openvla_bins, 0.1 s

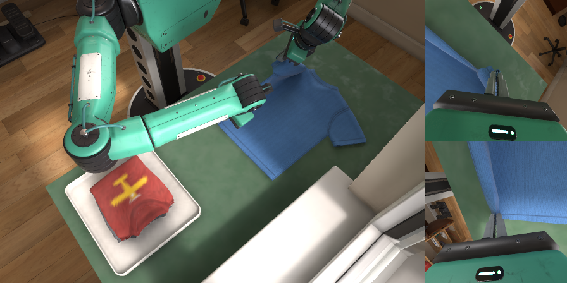R 35 -77 968, -23 18 96, 60 80 -1, 4. L 214 -262 990, -28 13 95, 35 -91 22, 4. Base. Camera 846, -3 -50 -87

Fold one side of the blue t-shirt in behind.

127 127 129 123 132 126 0 124 125 131 123 132 126 0 128 128 128
